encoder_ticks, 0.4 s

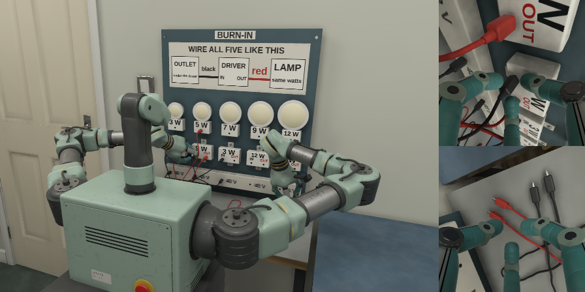R joints 101 46 -87 112 -148 129 66, 523 -271 98, 30 -24 -92, -59 71 -38, 24, tips 0 -20 147, 17 10 147, -17 10 147. L joints 102 48 -91 114 -147 67 79, 634 157 179, 81 -28 -51, 58 41 70, 23, tips 0 19 146, 17 -10 146, -17 -10 146. Torso joints 196. Base. Camera -505 -367 583, 91 32 -28, 34 -94 2
3198,2566,1062,3319,368,3515,2800,24,0,-20,147,17,10,147,-17,10,147,3210,2593,1014,3349,378,2808,2944,23,0,19,146,17,-10,146,-17,-10,146,196,0,0,2048

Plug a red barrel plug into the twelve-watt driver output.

3253,2435,807,3372,214,3452,2986,24,0,-20,147,17,10,147,-17,10,147,3326,2662,1015,3483,463,2943,2911,24,0,20,147,17,-10,147,-17,-10,147,196,0,0,2048
